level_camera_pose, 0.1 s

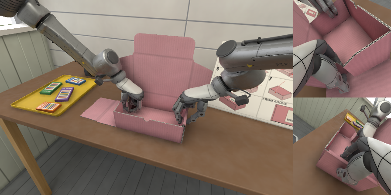R 149 353 429, -9 100 2, -95 -9 30, 8, tips 18 45 130, 25 70 135, 7 70 135, -11 47 61. L -48 410 545, -4 100 2, -98 -4 21, 0, tips 17 -32 119, 21 -46 119, 7 -48 68, -11 -48 61. Base. Camera 411, 2 52 85, 100 -3 0
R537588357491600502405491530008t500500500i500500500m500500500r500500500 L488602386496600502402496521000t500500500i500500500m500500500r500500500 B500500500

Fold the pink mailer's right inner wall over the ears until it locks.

R539588357489599503406488531000t496518491i498482494m499485493 L487607385497600501402497521000t502477495i504516488r500501500
